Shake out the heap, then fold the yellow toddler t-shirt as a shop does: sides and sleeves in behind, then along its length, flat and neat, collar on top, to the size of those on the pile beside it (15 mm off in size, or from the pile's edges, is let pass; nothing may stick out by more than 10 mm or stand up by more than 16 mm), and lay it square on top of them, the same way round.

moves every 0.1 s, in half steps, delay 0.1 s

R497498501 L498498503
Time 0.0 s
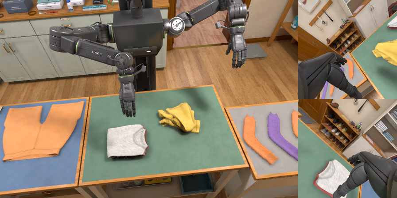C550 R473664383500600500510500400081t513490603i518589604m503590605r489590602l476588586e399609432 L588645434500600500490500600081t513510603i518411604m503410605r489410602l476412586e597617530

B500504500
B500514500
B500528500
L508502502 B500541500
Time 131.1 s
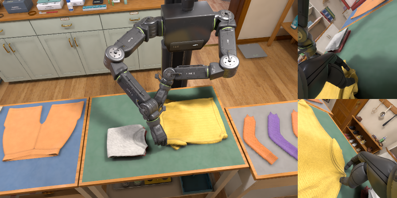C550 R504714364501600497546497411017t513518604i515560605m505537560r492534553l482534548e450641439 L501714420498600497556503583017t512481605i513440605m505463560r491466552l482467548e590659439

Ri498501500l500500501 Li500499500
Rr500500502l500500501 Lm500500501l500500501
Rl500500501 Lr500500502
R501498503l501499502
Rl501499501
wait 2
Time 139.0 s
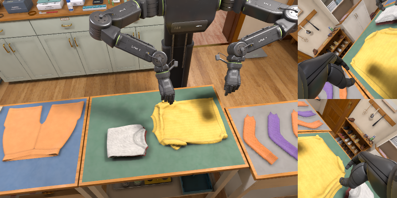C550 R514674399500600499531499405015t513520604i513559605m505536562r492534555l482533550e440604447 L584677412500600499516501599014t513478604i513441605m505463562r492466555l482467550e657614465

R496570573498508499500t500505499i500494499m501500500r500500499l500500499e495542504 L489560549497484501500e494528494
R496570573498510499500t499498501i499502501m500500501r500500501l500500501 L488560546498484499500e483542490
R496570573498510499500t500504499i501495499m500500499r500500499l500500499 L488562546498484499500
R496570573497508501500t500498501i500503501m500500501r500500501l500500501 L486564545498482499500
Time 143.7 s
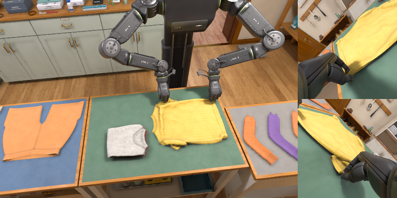C550 R513715432501600495517495402000t513531605i514544606m505536563r492534556l482533550e444635450 L578716432501600495491505599000t513469605i514451606m505463563r491466556l482467550e645642463

Rt500507498i500494498m500500499r500500499l500500499 Lt500495500i501508499
Rt501514495i502486495m500500498r500500498l500500498 Lt500494500i501508498
Rt502520491i504479491m500500497r500500497l501500498 Lt499494499i500503499
R499502502t502522491i504479491m500500497l501500498 Lt499493499i500505499
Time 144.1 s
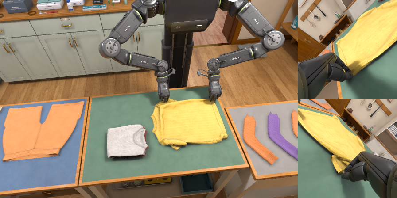C550 R514715432501600495517495402000t512531606i514544606m505536561r492534554l482533549e444635450 L578716432501600495491505599000t513466606i514453606m505463563r491466556l482467550e645642463

Rm500500497r500500498l501500498 Lt500490496i502512496m500500499r500500499l500500499
Rm500500497r500500498l500500498 L500502500t501484493i503519493m500500497r500500497l501500498
Rr500500498l500500498 Lt502478491i505525489
Rm500500497r500500498l500500498 Lm500500497l501500498
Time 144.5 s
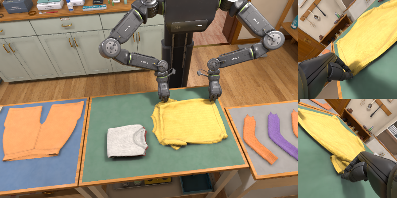C550 R514715432501600495517495402000t512531606i514543605m505536557r492533552l483533547e444635450 L578716432501600495491505599000t514466605i515454606m505463561r491466554l482467549e645642463

R499504502r500500498 Lm500500497r500500498l501500498
Rm500500497r500500498l500501498 Lr500500498
R499502502500502500500r500501498 Lm500500497r500500498l500500498
Rm500501498 Lr500500498l500500498
Rl500501499 Lm500500497r500500498
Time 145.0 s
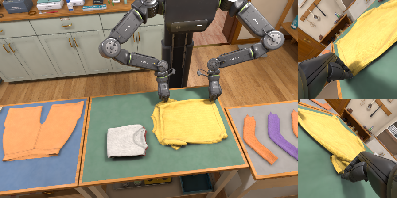C550 R513715432501600495517495402000t512531606i514542605m505536554r492534549l482534544e444635450 L578716432501600495491505599000t513465606i513454606m505463557r492466551l483467546e645642463

Rm500501499r499501499 Lr500499498l500499498
R501504503 Lm500500498r500499498
Rl500501499 Lm500499498
Rr500501499 Lr500499499l500499499
R499502502 Lr500499499
hold
Rr500501500 Lr500499499l500499500
